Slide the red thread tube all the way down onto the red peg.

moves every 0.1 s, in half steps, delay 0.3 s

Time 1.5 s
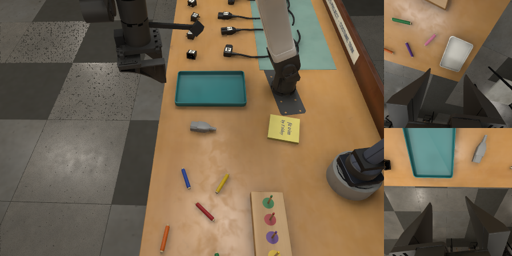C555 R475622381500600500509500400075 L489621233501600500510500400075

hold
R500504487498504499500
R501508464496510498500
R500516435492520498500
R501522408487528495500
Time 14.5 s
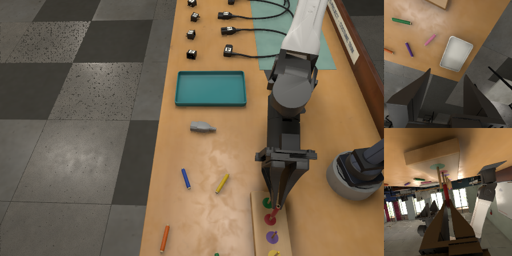C555 R530633295489542410598492484008 L489621233501600500510500400075

R502518505504500497500
hold
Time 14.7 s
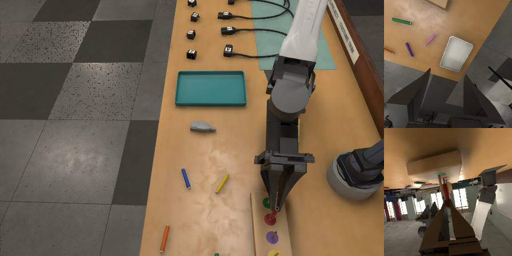C555 R530636295489542410598492484008 L489621233501600500510500400075

R503510506
hold
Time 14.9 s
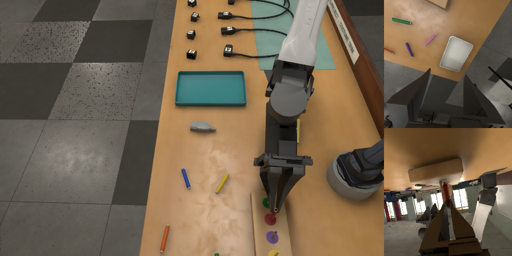C555 R530638295489542410598492484008 L489621233501600500510500400075

R503510506504500497513
hold
hold
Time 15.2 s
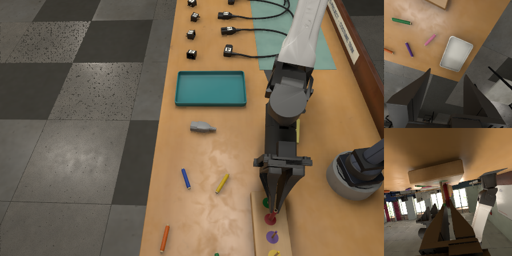C555 R530638295489542410598492484008 L489621233501600500510500400075

hold
hold
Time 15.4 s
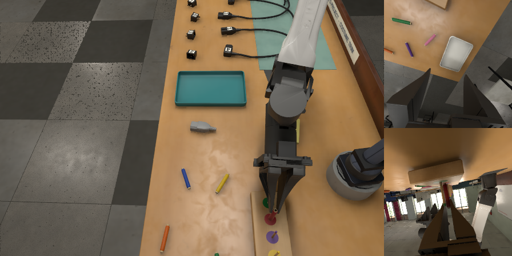C555 R530638295489542410598492484021 L489621233501600500510500400075

R504500509
R503488515
R505468525
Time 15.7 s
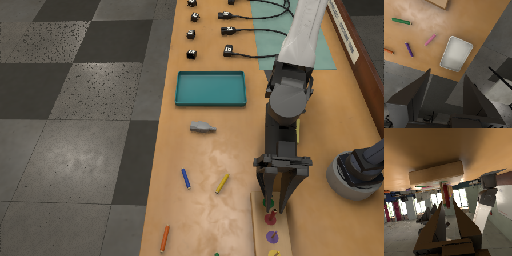C555 R530638295489542410598492484021 L489621233501600500510500400075

R506450535
R505440543
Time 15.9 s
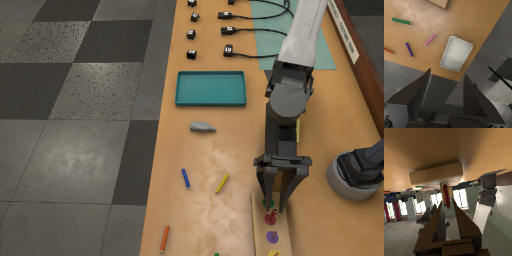C555 R530637296489543410598492484021 L489621233501600500510500400075

R505438546503500499540
R505448541503500499540
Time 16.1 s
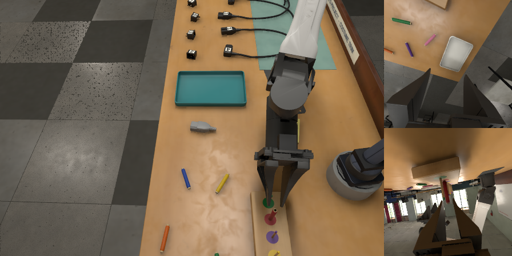C555 R531633299489543410598491484021 L489621233501600500510500400075

R506460532500500500540
R505478521500500500532
